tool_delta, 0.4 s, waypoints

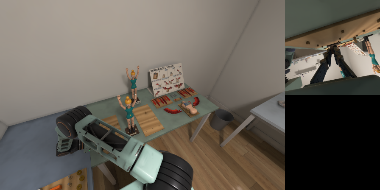R -216 717 385, 81 38 44, -46 -5 89, 12. Base. Camera 765, 0 64 77, 100 0 0

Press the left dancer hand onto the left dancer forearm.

R500498501500496493488
